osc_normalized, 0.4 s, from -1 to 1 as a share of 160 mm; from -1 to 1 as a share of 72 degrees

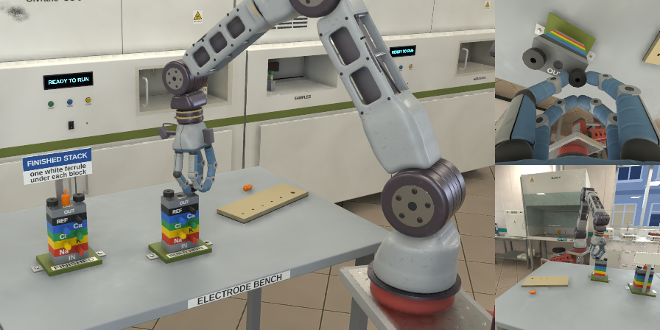R 637 -374 158, -10 9 -99, -68 -73 0, 18, tips 18 -16 146, 18 17 146, -18 6 142, -18 -6 142. Base. Camera 900 1036 699, -24 -91 -32, -97 25 3

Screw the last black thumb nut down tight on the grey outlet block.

[0.084, 0.025, -0.001, -0.001, 0.003, -0.655, 0.95, 0.002, -0.008, 0.001, -0.006, 0.012, 0.007, 0.000, 0.008, 0.003, 0.000, -0.008, 0.003, 0.000, 0.000, 0.000]
